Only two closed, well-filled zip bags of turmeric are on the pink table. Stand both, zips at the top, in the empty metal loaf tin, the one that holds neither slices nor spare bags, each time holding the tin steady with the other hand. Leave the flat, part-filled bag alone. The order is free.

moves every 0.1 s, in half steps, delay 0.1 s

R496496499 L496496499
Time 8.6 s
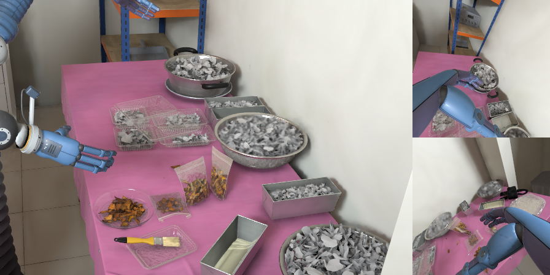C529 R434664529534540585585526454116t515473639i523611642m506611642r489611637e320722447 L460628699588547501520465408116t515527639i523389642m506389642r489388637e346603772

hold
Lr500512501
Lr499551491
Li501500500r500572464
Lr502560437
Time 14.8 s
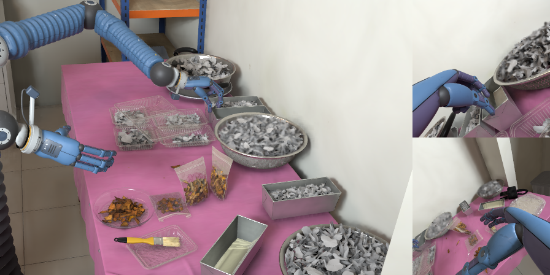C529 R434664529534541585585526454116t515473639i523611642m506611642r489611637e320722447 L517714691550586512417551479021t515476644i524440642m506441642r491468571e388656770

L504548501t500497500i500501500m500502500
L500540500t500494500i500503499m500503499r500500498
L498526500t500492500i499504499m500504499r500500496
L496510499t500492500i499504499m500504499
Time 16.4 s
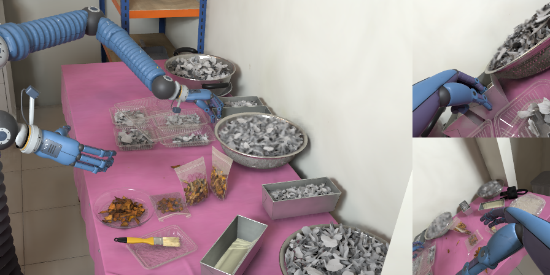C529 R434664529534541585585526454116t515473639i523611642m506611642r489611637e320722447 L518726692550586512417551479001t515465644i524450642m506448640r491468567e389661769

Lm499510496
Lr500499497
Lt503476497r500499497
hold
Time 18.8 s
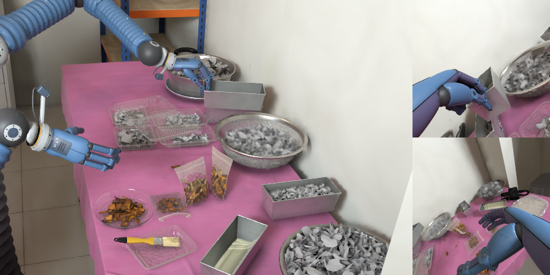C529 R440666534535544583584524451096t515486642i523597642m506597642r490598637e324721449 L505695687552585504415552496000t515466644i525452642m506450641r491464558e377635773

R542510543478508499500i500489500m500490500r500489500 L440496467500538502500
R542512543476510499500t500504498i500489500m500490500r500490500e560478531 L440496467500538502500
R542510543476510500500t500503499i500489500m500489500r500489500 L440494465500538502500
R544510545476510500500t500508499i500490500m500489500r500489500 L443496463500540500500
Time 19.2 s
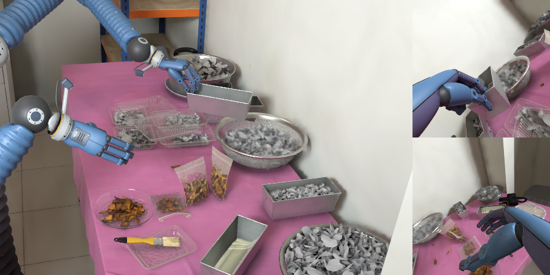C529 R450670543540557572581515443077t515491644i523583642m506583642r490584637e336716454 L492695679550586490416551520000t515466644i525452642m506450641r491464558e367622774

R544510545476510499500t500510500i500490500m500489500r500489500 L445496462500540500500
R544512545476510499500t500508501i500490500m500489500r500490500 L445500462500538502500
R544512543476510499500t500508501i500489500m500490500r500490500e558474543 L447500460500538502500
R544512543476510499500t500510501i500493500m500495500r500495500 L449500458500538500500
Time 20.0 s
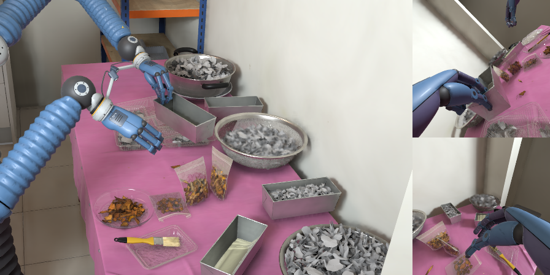C529 R471678561548577541572492431031t515516645i523562642m506562642r490563637e360702469 L470697661536587467439549562000t515466644i525452642m506450641r491464558e358615775

R542512545476510499500t500514500i499492497m500495498e549402523 L457508451500538500500
R542512545476510499500t500501500i500501500m501500500e549390525 L459508450500538500500
R544512545478510499500t500505500i500499500m500499500e549390537 L459510450498538502500t505475497i495513494
R544514545478510501500t500496500i501504502m500502501e549392552 L461520452498538502500
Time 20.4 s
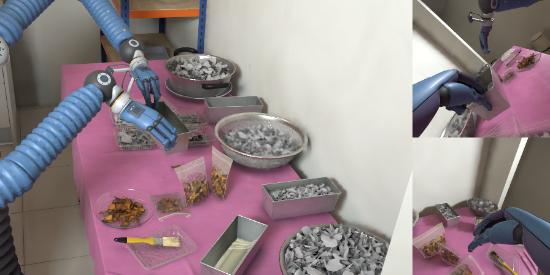C529 R481682570551583523566479428019t515524645i523558641m506559642r490562637e371683475 L461699650525588459459548577000t515466644i524452642m506450641r491464558e363615773

R542518543476510500500e546396561 L466540457500534502500
R540522542476508499500e543402569 L471560461500530500500
R535532537478508499500i500501500e538414572 L481576475500518500500
R530538533480508499500e533428576 L490578488
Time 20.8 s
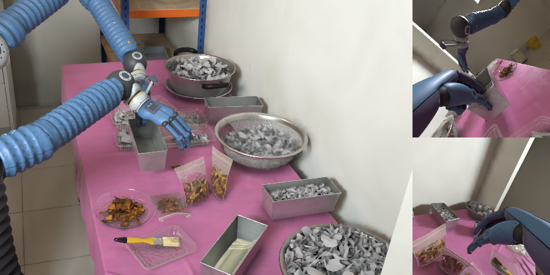C529 R491688578552585505561466429023t515522645i523560642m506560642r490562637e380660486 L453710641514588454478548585000t515465644i522451643m505450641r491464558e373621771

R521538523486506500500e527468565 L494562497
R514534516492504501500e520518545 L496542499
R507530507496502499500e512538526 L496530497
R503518505 L498522498
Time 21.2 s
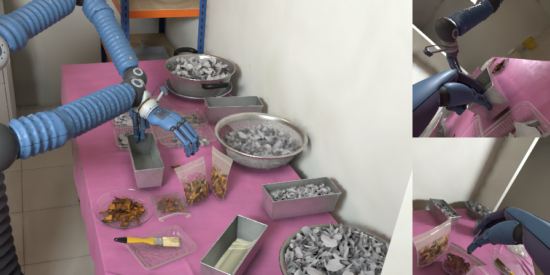C529 R496697582552586494559460430024t515522645i523561642m506560642r490562637e385652498 L453724640513588454479548585000t515465644i522451643m505450641r491464558e378632772

R502506502 L500508500
L498500502498500500500t503477496
L498496500
R496496499
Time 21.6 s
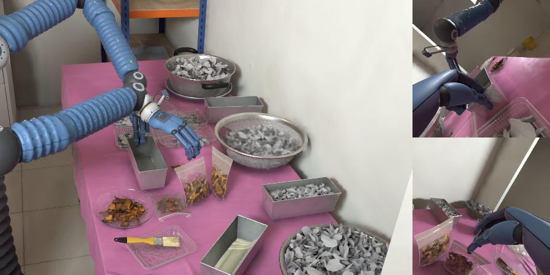C529 R497699582552585494558459430024t515522645i523561642m506560642r490562637e386655499 L453726640513588453479548585000t517465644i522451643m505450641r491464558e379635772

Lt501478497i498515492
hold
hold
R494492497 L498498500
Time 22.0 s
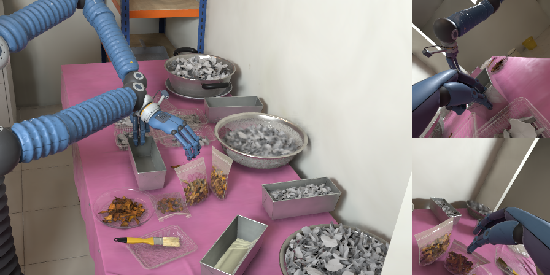C529 R497699582552585494558459430024t515522645i523561642m506560642r490562637e386655499 L453726640513588453479548585000t516465644i525451643m505450641r491464558e379635772

hold
hold
hold
R504510503t500501500i500499500m500499500r500499500 Lt502479498i496512494
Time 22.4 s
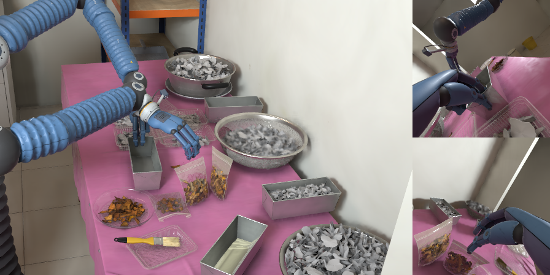C529 R497698582552585494558459430024t515522645i523561642m506560642r490562637e386655498 L453726640513588453479548585000t515465644i525452642m505450641r491464558e379636772

R510526503t500504500i499497499 Lt502483498i496511494m500508495
R512546500500500502500t500501500i500499500 Lt502485499i496510495m500507496
R513556496 Lt502487499i497509496
R509558491 Lt502488499m500506497
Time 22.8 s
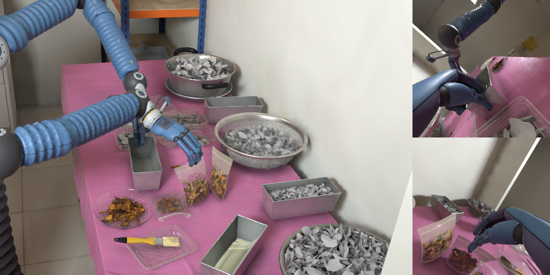C529 R499706583551586494559460430020t515524645i523559642m506560642r490561637e386658500 L453726640513588453479548585000t514465644i523451642m506450641r491464558e379636772

R508548489 Lt502489499
R503534490 Lm500505497
R501524492 Lt502490500
R501510496
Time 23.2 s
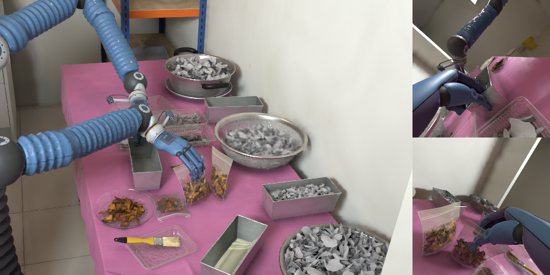C529 R501717581551586494559460430021t515523645i523559642m506559642r490561637e387663501 L453726640513588453479548585000t514466644i523451642m506450641r491464558e379636772

hold
hold
Rt500501500i500498500m500498500r500498500 Lt502490499i498508496
R496496497t500504500i500495500m500495500r500495500
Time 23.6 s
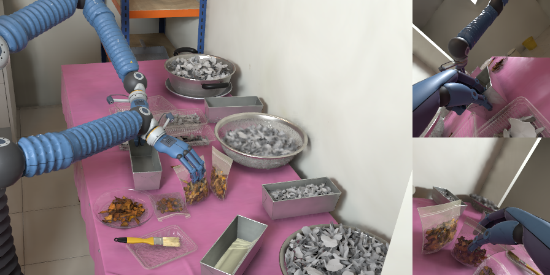C529 R501718581551586494559460430021t515523645i523559642m506559642r490561637e387664501 L453726640513588453479548585001t515466644i523451642m506450641r491464558e379636772

Ri500495500m500495500r500495500e503512508
Rt500504500i500495500m500495500r500495500
R498496500t500504499i500495500m500495500r500495500
Ri500494500m500495500r500495500
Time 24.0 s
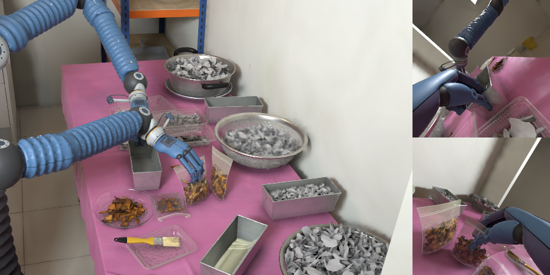C529 R501718580551586494559460430012t515527645i523553642m506553642r490554637e386665501 L453726640513588453479548585001t515466644i523452642m506450641r491464558e379636772

Rt500504500i500494500m500495500r500495500
Rt500505500i500494500m500494500r500495500
Ri499493499m500494499r500495500
Ri499493499m500494499r500495500
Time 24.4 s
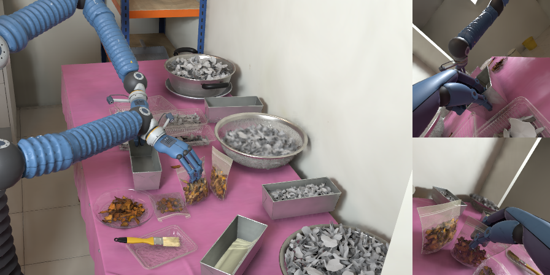C529 R501718580551586494559460430003t515530644i524547643m506548643r490548638e387665501 L453726640513588453479548585001t515466644i523452642m506450641r491464558e379636772

Rt500500499i499496499m500497499r500495500
Rt500505500i499497498
Rt501510500i498495497m500498499
Rt501513499i498493496m500497498
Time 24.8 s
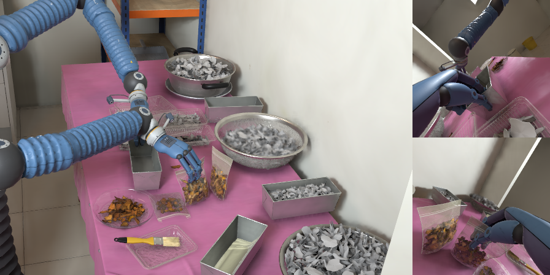C529 R501718580551586494559460430000t515530644i523545643m506545642r490543638e387665501 L453726640513588453479548585001t515466644i523452642m506450641r491464558e379636772

Ri498493497
hold
Rm499496498
hold
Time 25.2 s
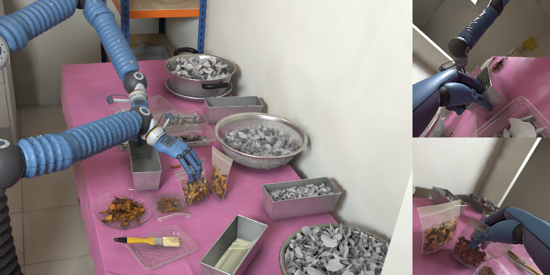C529 R501718580551586494559460430000t515531644i524545643m507546643r490543638e387665501 L453726640513588453479548585001t515466644i523452642m506450641r491464558e379636772

hold
Ri498492496
hold
hold
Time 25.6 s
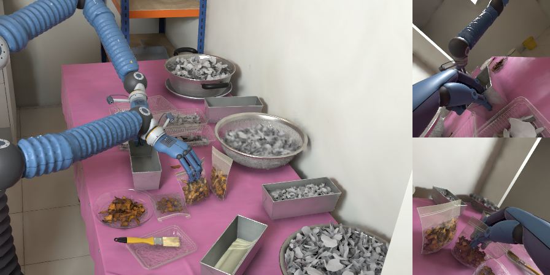C529 R501718580551586494559460430000t515531644i524545643m506546643r490542638e387665501 L453726640513588453479548585001t515466644i523452642m506450641r491464558e379636772

R503482492i497492497m500495498
R506466485t500511500
R507442481t500511499i497491496
R503424482500498500500m500494497
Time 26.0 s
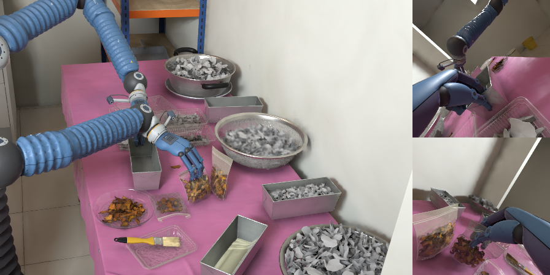C529 R502713578551586494559460430000t515532644i524546644m506546643r490542638e386663500 L453726640513588453479548585001t515466644i523452642m506450641r491464558e379636772

R495414491500490500500
R488416498500480502500e488466472
R486430500499470504500e483474463
R486444502501466504500t500512499
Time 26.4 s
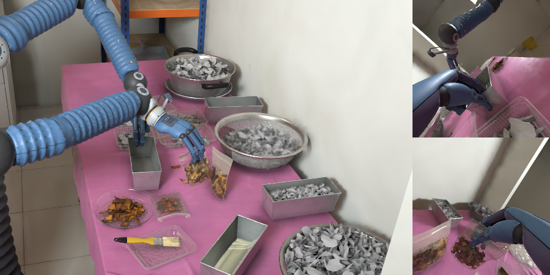C529 R502697577551586499566460436000t515532644i524545643m506546644r490542638e384654495 L453726640513588453479548585001t515466644i523452642m506450641r491464558e379636772

R483452504502464502500i497491496
R477456507502464502500
R472460510501462504500
R468466513501462504500i497490496m499493496
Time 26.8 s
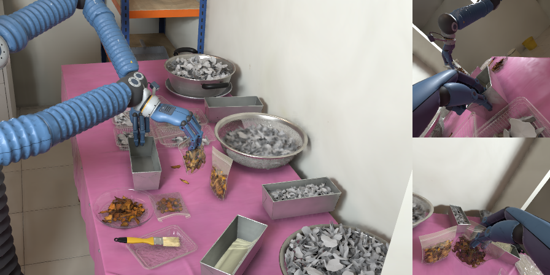C529 R498687579547587512582462456000t515532644i524545643m507547644r490542638e379649485 L453726640513588453479548585001t515466644i523452642m506450641r491464558e379636772

R464472513502464502500
R459478516502464502500t501512499
R459486516501464504500
R459492518501464504500
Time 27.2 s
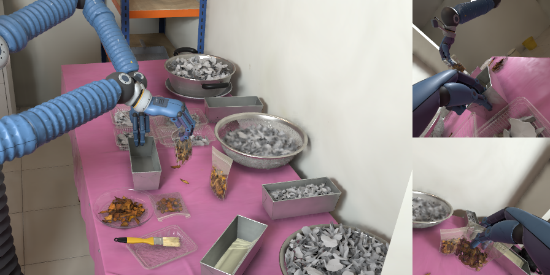C529 R490683584540588524591464480000t514533644i525544644m506546644r490542638e373646476 L453726640513588453479548585001t515466644i523452642m506450641r491464558e379636772

R459496520501464504500
R459498518501464504500
R459498518501464506500
R459498518501464506500
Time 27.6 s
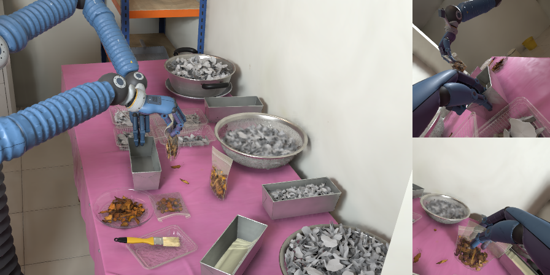C529 R481683589529589534594467505000t514533644i525545644m506547644r490542638e369645470 L453726640513588453479548585001t515466644i523452642m506450641r491464558e379636772

R459498518503464505500
R459502518503462505500
R461506519501462504500
R463508517501464504500m500492496
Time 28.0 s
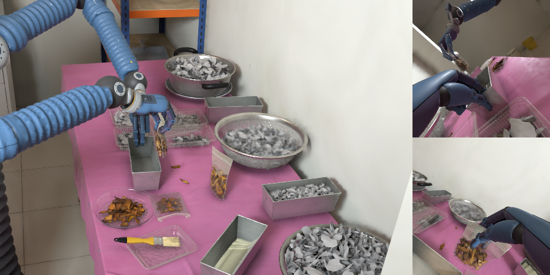C529 R472684593516590541591470530000t514533644i525545644m506547644r490542638e366643467 L453726640513588453479548585001t515466644i523452642m506450641r491464558e379636772

R465514517501468504500
R467520517502472502500
R469524516502480502500
R474522510500488502500t502512499e507526505
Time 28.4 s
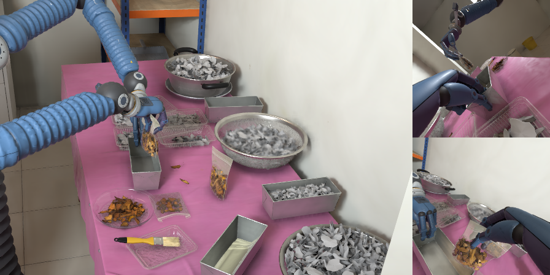C529 R464688598504590544582472549000t513533644i525544644m507547645r490543638e366647466 L453726640513588453479548585001t515466644i523452642m506450641r491464558e379636772

R483512506500494500500e505512505
hold
hold
hold
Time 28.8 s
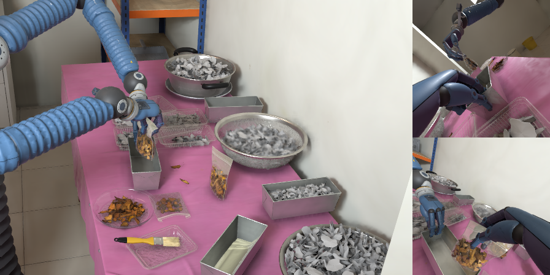C529 R462690599502590544580472553000t514533644i525544644m507547645r490543638e366649466 L453726640513588453479548585001t515466644i523452642m506450641r491464558e379636772

hold
hold
hold
hold
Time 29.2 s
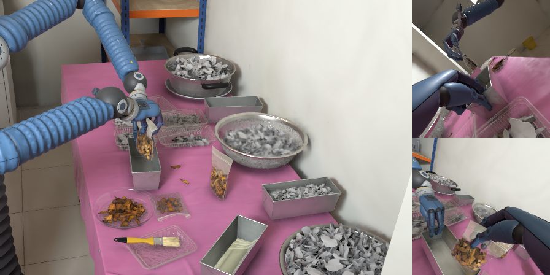C529 R462691599502590544580472552000t514533644i525544644m507547645r490543638e366650466 L453726640513588453479548585001t515466644i523452642m506450641r491464558e379636772

hold
hold
hold
hold
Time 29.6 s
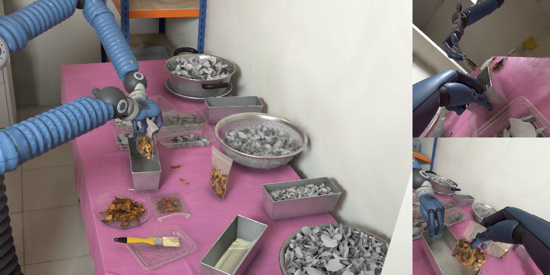C529 R462691599502590544580472552000t514533644i525544644m507547645r490543638e366650466 L453726640513588453479548585001t515466644i523452642m506450641r491464558e379636772

hold
hold
hold
hold
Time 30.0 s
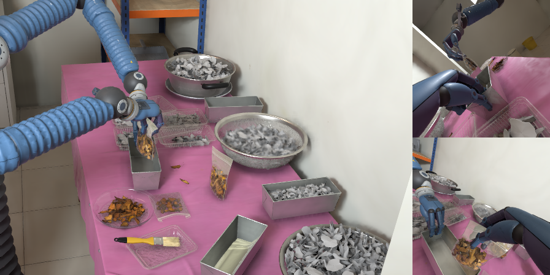C529 R462691599502590544580472552000t514533644i525544644m507547645r490543638e366650466 L453726640513588453479548585001t515466644i523452642m506450641r491464558e379636772

hold
hold
hold
hold
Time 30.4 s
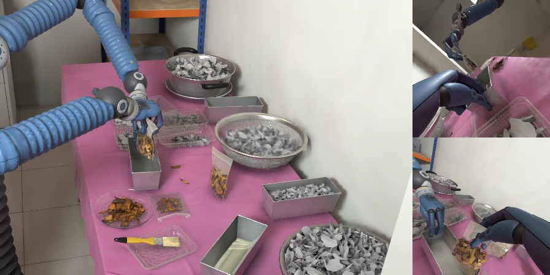C529 R462691599502590544580472552000t514533644i525544644m507547645r490543638e366650466 L453726640513588453479548585001t515466644i523452642m506450641r491464558e379636772

hold
hold
hold
hold
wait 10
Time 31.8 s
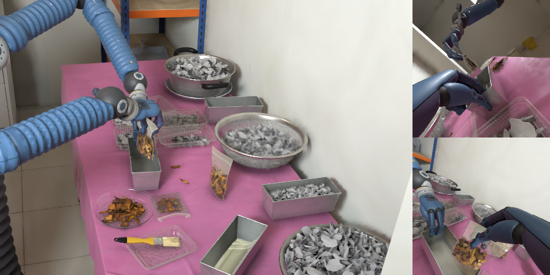C529 R462691599502590544580472552000t514533644i525544644m507547645r490543638e366650466 L453726640513588453479548585001t515466644i523452642m506450641r491464558e379636772

hold
hold
hold
hold
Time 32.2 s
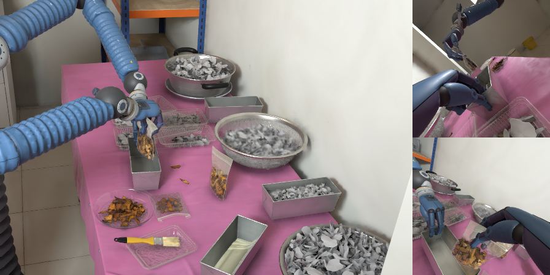C529 R462691599502590544580472552000t514533644i525544644m507547645r490543638e366650466 L453726640513588453479548585001t515466644i523452642m506450641r491464558e379636772

hold
hold
hold
hold
hold
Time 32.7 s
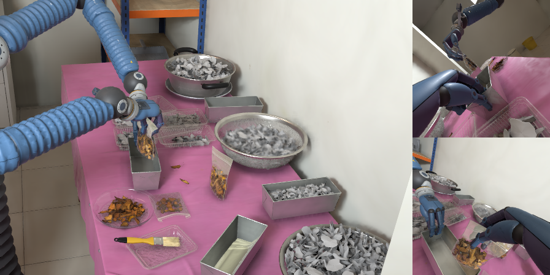C529 R462691599502590544580472552000t514533644i525544644m507547645r490543638e366650466 L453726640513588453479548585001t515466644i523452642m506450641r491464558e379636772

hold
hold
hold
hold
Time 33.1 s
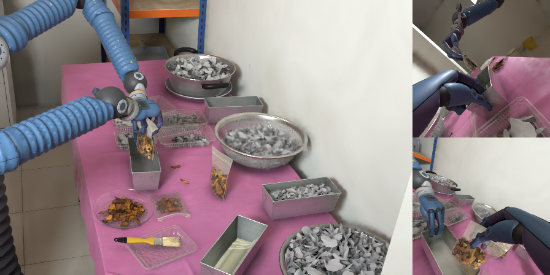C529 R462691599502590544580472552000t514533644i525544644m507547645r490543638e366650466 L453726640513588453479548585001t515466644i523452642m506450641r491464558e379636772

hold
hold
hold
hold
